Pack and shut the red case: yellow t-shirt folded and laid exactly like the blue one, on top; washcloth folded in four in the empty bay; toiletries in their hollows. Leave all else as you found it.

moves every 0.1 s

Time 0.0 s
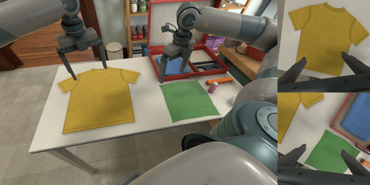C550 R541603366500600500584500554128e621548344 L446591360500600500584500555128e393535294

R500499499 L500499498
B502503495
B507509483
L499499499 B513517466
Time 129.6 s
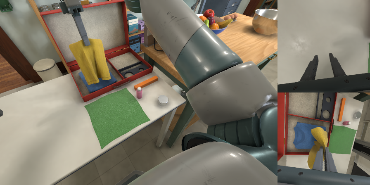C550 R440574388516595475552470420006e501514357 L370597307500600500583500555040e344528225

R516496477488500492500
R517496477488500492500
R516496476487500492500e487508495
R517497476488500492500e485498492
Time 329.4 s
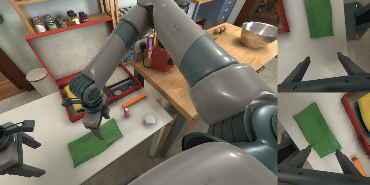C549 R460634313500600500513500599088e514530367 L406627279500600500555500416100e344532228

R486503492500525500500 L472491483
R485504491500525500497 L472490484e494496460
R485506491500525501500 L471490483
R485507491500525501500 L471490483
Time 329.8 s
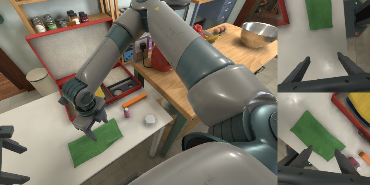C549 R455636311500600500540500592080e508532366 L397624274500600500555500417100e342531215

R486508491500525500500 L472490483
R486509491500525500495 L474491484
R487510492500526500500 L481493489
R489510493500526501497
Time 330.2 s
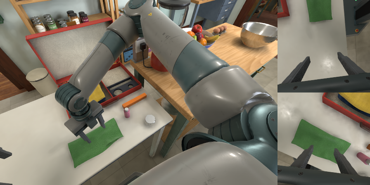C549 R450638308500600500564500577075e503536364 L388622269500600500555500416100e341532202

R492511494500525501500e489511496
R494511496500524501500
R496512497500517500500
R498512497500510500500 L501499499
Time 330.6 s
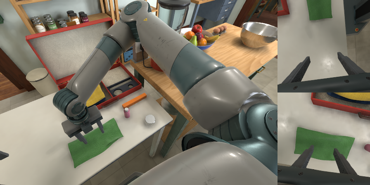C549 R448642307500600500581500558072e500539363 L387621269500600500555500417100e341532201

R499513498
R500514499
R501515500
R501516500
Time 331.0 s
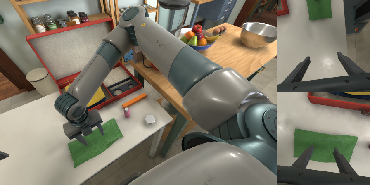C549 R447647306500600500583500555072e499543363 L387621269500600500555500417100e341532201

hold
R501506499
hold
hold
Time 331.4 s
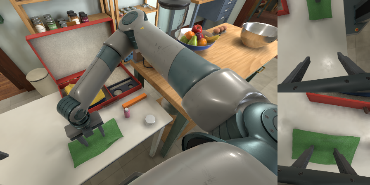C549 R447650306500600500583500555072e498546363 L387621269500600500555500417100e341532201

hold
hold
hold
L502499500
R502499501
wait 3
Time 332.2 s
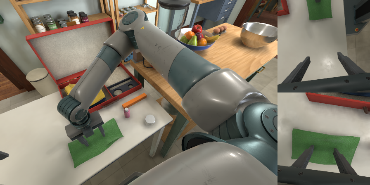C549 R447650307500600500583500555072e499546363 L387621269500600500555500417100e341532201

hold
R502503500 L501499500
R502506500
R502508500
R502508501
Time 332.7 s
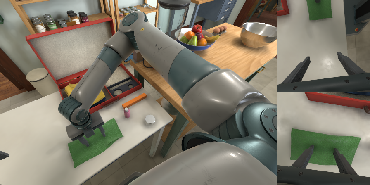C549 R448651307500600500583500555072e499547363 L387621269500600500555500417100e341532201

R502506500
R501505500
R501503500
R501502500
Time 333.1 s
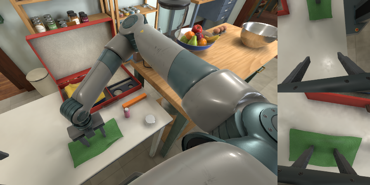C549 R448653307500600500583500555072e499548363 L387621269500600500555500417100e341532201

hold
R501502500500500500494
hold
hold
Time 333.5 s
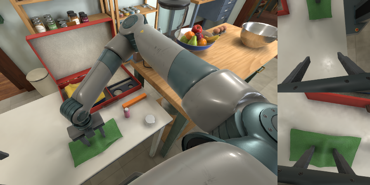C549 R448653307500600500583500555066e499548363 L387621269500600500555500417100e341532201

hold
R502502500500500500494
hold
R502502500500500500494
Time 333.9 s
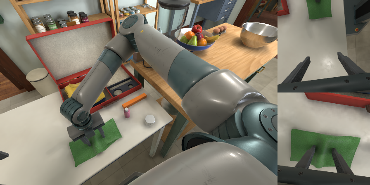C549 R448653307500600500583500555054e499548363 L387621269500600500555500417100e341532201

hold
R501502500500500500493
hold
R501502499500500500494
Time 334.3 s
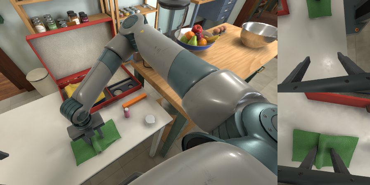C549 R448653307500600500583500555042e499548363 L387621269500600500555500417100e341532201

hold
R502502499500500500494
hold
R502502500500500500493
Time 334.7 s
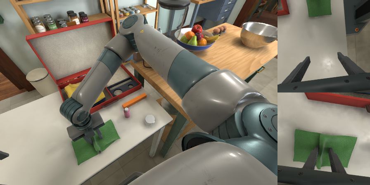C549 R448653307500600500583500555030e499548363 L387621269500600500555500417100e341532201

hold
R502502500500500500494
hold
R502502500500500500493
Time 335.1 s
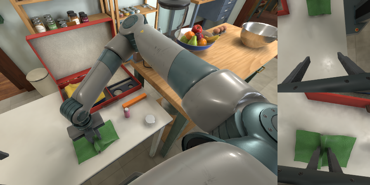C549 R448653307500600500583500555019e499548363 L387621269500600500555500417100e341532201

hold
R502502500500500500493
hold
R502502500500500500494
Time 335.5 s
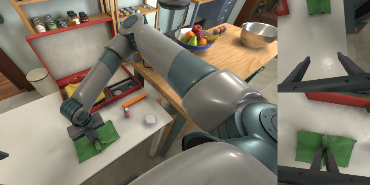C549 R447653307500600500583500555007e499548363 L387621269500600500555500417100e341532201

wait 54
R502500500
R502497500
R502494500
R502491499500500500495
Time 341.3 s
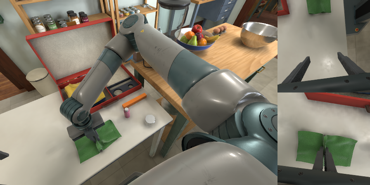C549 R448653307500600500583500555005e499548363 L387621269500600500555500417100e341532201

R501491499e500491500
hold
hold
hold
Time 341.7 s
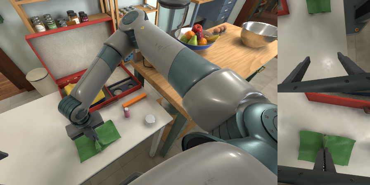C549 R448650307500600500583500555003e499545363 L387621269500600500555500417100e341532201

hold
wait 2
R502495500
R502492500
R501488500
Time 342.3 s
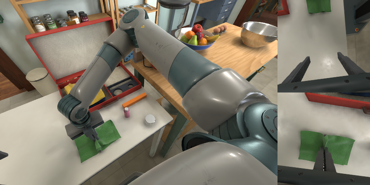C549 R448649307500600500583500555003e499544363 L387621269500600500555500417100e341532201

R501487500
R501487499
R501487499
R501487499
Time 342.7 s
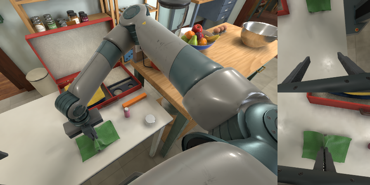C549 R448645307500600500583500555003e500542363 L387621269500600500555500417100e341532201

R501486500
R502486500
R502487500
R501487500
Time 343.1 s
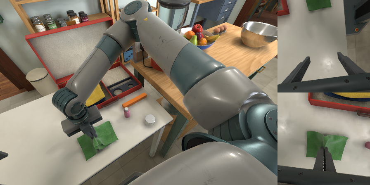C549 R448641307500600500583500555003e500539363 L387621269500600500555500417100e341532201

R501487499
R501486499
R502487499
R501491500
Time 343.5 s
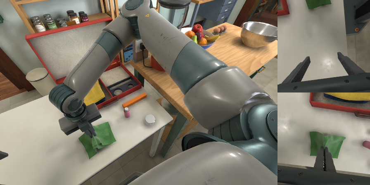C549 R448637307500600500583500555003e501536363 L387621269500600500555500417100e341532201

R501495500
hold
hold
hold
R502493500
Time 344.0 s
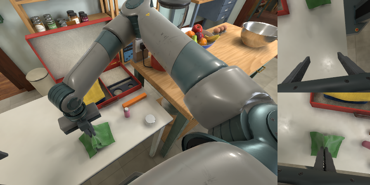C549 R448636307500600500583500555003e501535363 L387621269500600500555500417100e341532201

R502487500
R502483500
R501481500e502486499
R501481500e503483499
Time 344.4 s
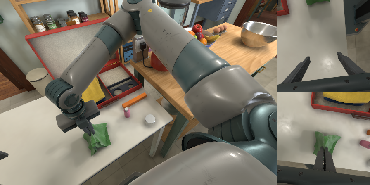C549 R448632307500600500583500555003e502532363 L387621269500600500555500417100e341532201

R501481500e503485499
R502482500
R502481501
R502482501
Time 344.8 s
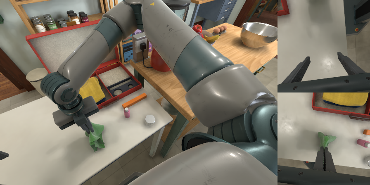C549 R448627307500600500583500555003e503528363 L387621269500600500555500417100e341532201

R501482501
R502482502
R502482503
R503483505
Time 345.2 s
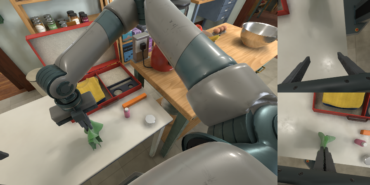C549 R448621308500600500583500555003e505524363 L387621269500600500555500417100e341532201

R503483507
R503483509
R504483511
R504484512
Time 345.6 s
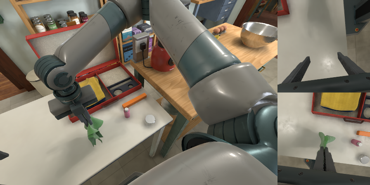C549 R449616310500600500583500555003e509521364 L387621269500600500555500417100e341532201

R505484513
R505484515
R505485515
R504489511
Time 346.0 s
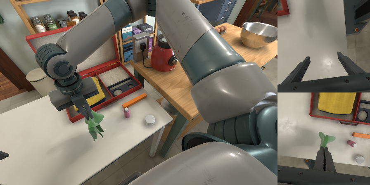C549 R450611316500600500583500555003e514519365 L387621269500600500555500417100e341532201

hold
hold
R501498500
hold
hold
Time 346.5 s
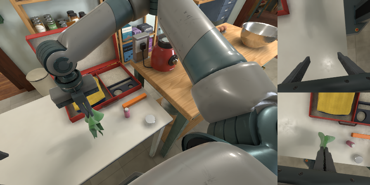C549 R450610316500600500583500555003e515518365 L387621269500600500555500417100e341532201

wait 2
R503496511
R505493522501500499500
R507491532e519496504
R509490536502500498500
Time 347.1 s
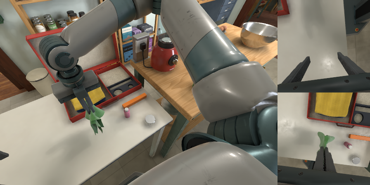C549 R451608322501600500583499555003e519518366 L387621269500600500555500417100e341532201

R509490537
R508491538502500498500
R508492539
R508492540502500498500
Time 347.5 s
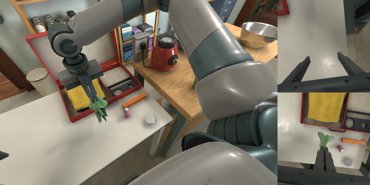C549 R453606334503600502583497555003e526517367 L387621269500600500555500417100e341532201

R508493540
R509494540502500498500
R509496541
R509497542502500498500
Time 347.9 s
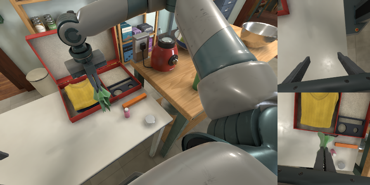C549 R455604345505600503583495555003e531518369 L387621269500600500555500417100e341532201

R508498543
R509498545502500498500e511504503
R509499547e509503502
R510500549502500498500
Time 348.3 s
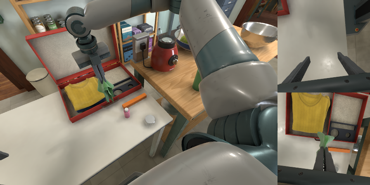C549 R458604360507600504583492555003e536519370 L387621269500600500555500417100e341532201

R510500550
R510500552502500498500
R510501552502500498500
R510501553
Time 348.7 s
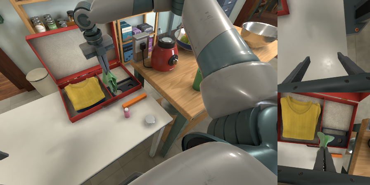C549 R461604377509599505583490555003e538521371 L387621269500600500555500417100e341532201

R509501552502500498500
R509501550
R509501547502500498500e494506501
R509501545503500498500e491506501
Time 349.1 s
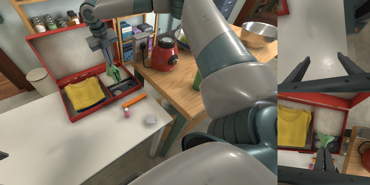C550 R463605391511599506583488555003e539524371 L387621269500600500555500417100e341532201

R508501541e491504500
R507502537502500498500
R507503533
R506503530502500499500
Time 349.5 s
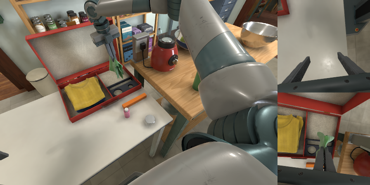C550 R465606405513599508582485555003e536525371 L387621269500600500555500417100e341532201

R506504528502500499500
R506504527502500499500
R506505527
R506507526501500499500
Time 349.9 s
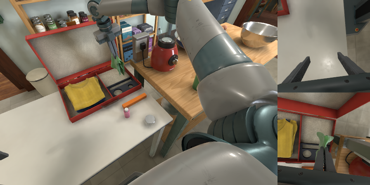C550 R467607414514599509582483554003e534528372 L387621269500600500555500417100e341532201

R505508524501500499500
R505509522502500499500
R504509520502500499500
R505510519
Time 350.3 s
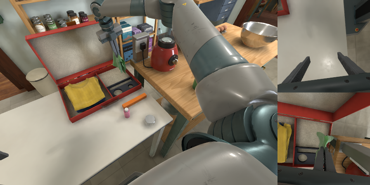C550 R468610421515598510582482554003e531531372 L387621269500600500555500417100e341532201

R505510518501500499500
R504511516501500499500
R503511513501500498500
R503511511
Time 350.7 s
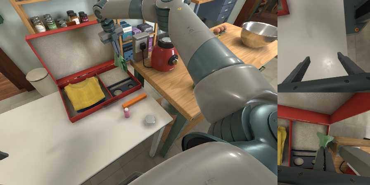C550 R469614427516598511582481554003e528535372 L387621269500600500555500417100e341532201

R502508507
R502504504501500500500
hold
hold
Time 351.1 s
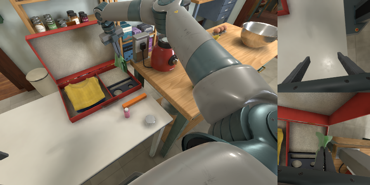C550 R470616429517598511582479554003e527536372 L387621269500600500555500417100e341532201

hold
hold
hold
hold
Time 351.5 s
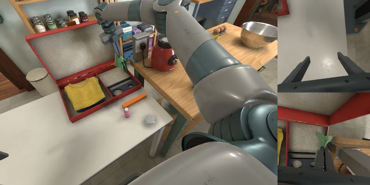C550 R470616429517598511582479554003e527536372 L387621269500600500555500417100e341532201

hold
R501503499501500499500
R500507500
R499511500501500498500
R498511500501500498500e486506497
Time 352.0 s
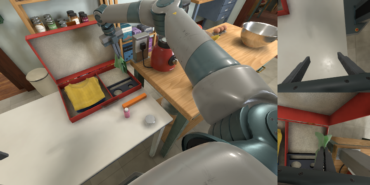C550 R469618429518598512582478554003e526538372 L387621269500600500555500417100e341532201

R498511499
R498509498502500498500
R498508497502500498500
R496508496502500498500
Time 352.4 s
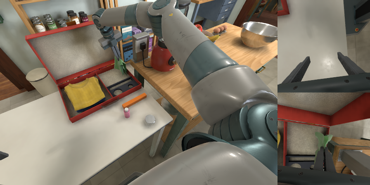C550 R468622429520597514581475553003e523538371 L387621269500600500555500417100e341532201

R494507495502500498500
R492507493502500497500
R491506492502500497500
R490506491502500497500
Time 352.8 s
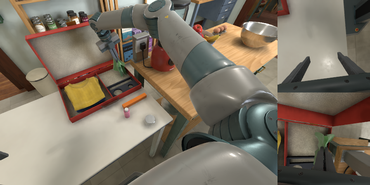C550 R466624427523596516580472553003e520540370 L387621269500600500555500417100e341532201

R490506492502500497500
R490507492502500497500
R491507492502500497500
R491508492502500497500
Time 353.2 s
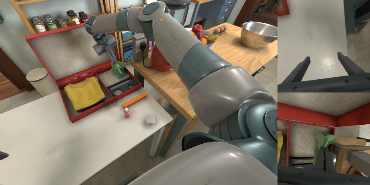C550 R462627425527595517579468552003e515541369 L387621269500600500555500417100e341532201

R491508492503500497500
R491509492503500496500
R491509492503500496500
R491511492503500495500
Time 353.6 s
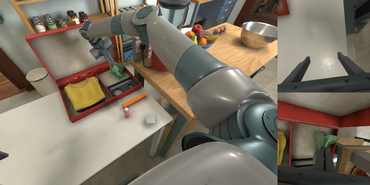C550 R459630423530593520578464551003e510543368 L387621269500600500555500417100e341532201

R491512492503500495500
R490513492504500495500
R491513492504500495500
R491514492504500495500
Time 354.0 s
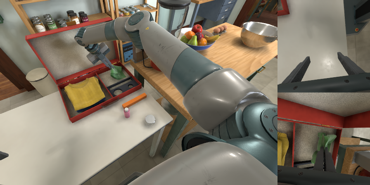C550 R455634421536590523576457550003e504547365 L387621269500600500555500417100e341532201

R492514492504500495500
R491514493503499495500
R492514493503499496500
R492515493503500496500
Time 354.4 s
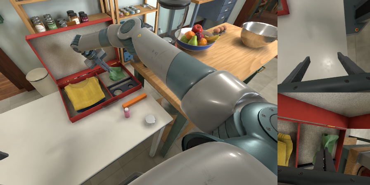C549 R453638419540588526573452549003e497551362 L387621269500600500555500417100e341532201

R492514493503500496500
R493513493503500496500
R493512494503500496500
R494510495503500497500
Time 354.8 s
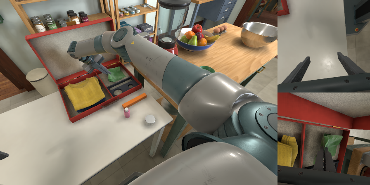C549 R450643417544585529571448547003e491556358 L387621269500600500555500417100e341532201

R495510494502500497500
R496509495502500497500
R496509495502500497500
R496508495
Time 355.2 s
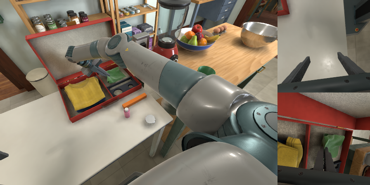C549 R448646416547583530569444546003e486561355 L387621269500600500555500417100e341532201

R496507495502500498500
R498505496502500498500
R499504497
hold
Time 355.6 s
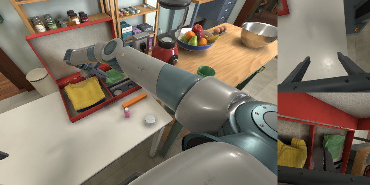C549 R446649415549581532568442545003e483564352 L387621269500600500555500417100e341532201

hold
hold
hold
R504497501500500501500
R506493502499500502500
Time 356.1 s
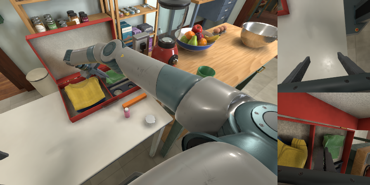C549 R446649415549581532568441545003e482564351 L387621269500600500555500417100e341532201

R508490504498500503500
R510487504498500504500
R510485504497500504500
R511483504498500504500
